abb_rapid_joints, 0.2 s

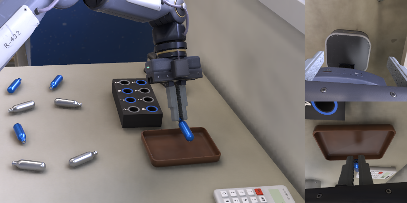R joints 37 44 -27 54 -24 85 -59, 284 -684 71, -56 -10 -82, 17 -98 0, 8. L joints -47 31 -1 86 -14 78 51, 372 -61 212, 0 0 -100, 0 -100 0, 110. Torso joints 436. Camera -558 -408 609, 84 -21 -50, -19 -98 10
T_ROB_R: MoveAbsJ [37.0,43.8,-27.4,54.0,-24.0,85.1,-59.1], vmax, fine, tool0;
T_ROB_R: g_MoveTo 7.5;
T_ROB_L: MoveAbsJ [-47.1,31.4,-0.5,86.2,-13.7,77.6,51.3], vmax, fine, tool0;
T_ROB_L: g_MoveTo 110.0;
Set_torso [436.4];

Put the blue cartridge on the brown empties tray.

T_ROB_R: MoveAbsJ [37.1,44.4,-27.7,53.7,-24.6,85.3,-59.2], vmax, fine, tool0;
T_ROB_R: g_MoveTo 0.2;
